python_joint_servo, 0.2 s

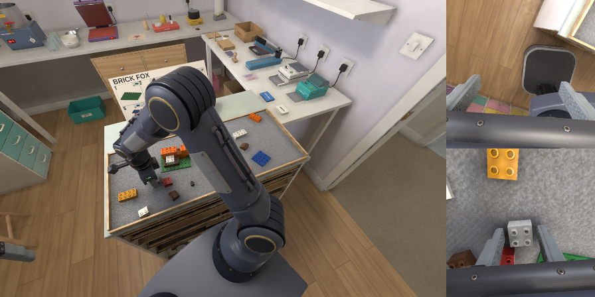R joints -34 46 -17 98 -9 45 -53, 459 -51 30, 0 0 -100, 99 -17 0, 45. L joints -1 -6 0 109 -20 79 5, 328 291 234, 0 0 -100, 0 -100 0, 110. Torso joints 534. Base. Head -40 52. Camera 29 -47 660, 47 -40 -79, -65 -76 0
right.servo_j([-0.594, 0.797, -0.302, 1.708, -0.156, 0.790, -0.917])
right.gripper.move(0.045)
left.servo_j([-0.015, -0.112, -0.003, 1.901, -0.357, 1.370, 0.087])
left.gripper.move(0.110)
torso.move(0.534)
base.move(0.000, 0.000, 0.000)
head.move(-0.706, 0.911)

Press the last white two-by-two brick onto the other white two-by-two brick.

right.servo_j([-0.590, 0.805, -0.301, 1.707, -0.156, 0.783, -0.918])
right.gripper.move(0.005)
head.move(-0.705, 0.911)
